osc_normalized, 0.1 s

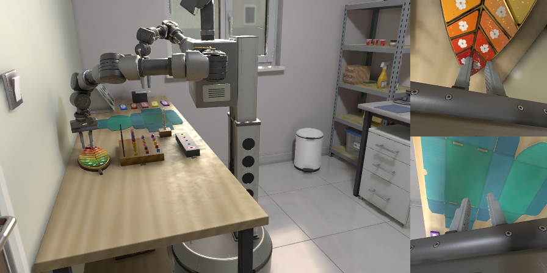R 365 -409 214, 0 0 -100, 83 56 0, 29. L 624 64 37, 0 0 -100, 95 32 0, 23. Base. Camera 261 1428 515, -12 -94 -33, -99 14 -3

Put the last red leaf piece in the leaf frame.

[0.000, 0.000, 0.000, 0.000, 0.000, 0.000, 0.47, 0.000, 0.000, 0.000, 0.000, 0.000, 0.000, 0.30, 0.000, 0.000, 0.000]
